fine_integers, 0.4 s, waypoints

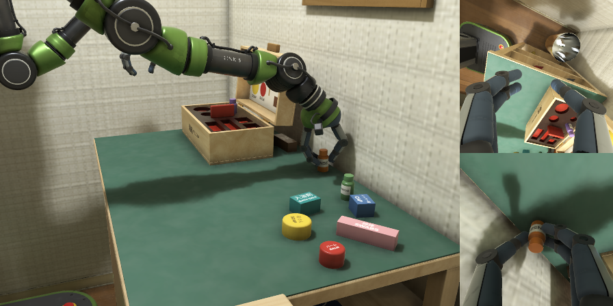R 804 -243 36, 20 8 -98, -86 49 -14, 18, tips 0 -19 145, 12 17 146, -12 16 146. L 458 282 192, 0 0 -100, 96 29 0, 45, tips 0 32 145, 12 -31 146, -12 -31 146. Base. Camera 263 -1071 397, 32 88 -34, 94 -34 0
80433,-24297,3581,-14828,25181,-485,1788,0,-1857,14457,1151,1652,14640,-1152,1628,14619,45807,28161,19232,18637,25222,-28,4533,0,3190,14524,1151,-3052,14649,-1152,-3054,14636,0,0,0

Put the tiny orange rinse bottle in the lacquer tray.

80208,-24236,5823,-14826,25180,-487,288,0,-1218,14251,1152,1046,14442,-1152,1044,14430,45807,28173,19226,18635,25217,-39,4526,0,3197,14519,1152,-3063,14642,-1152,-3065,14629,0,-4,2
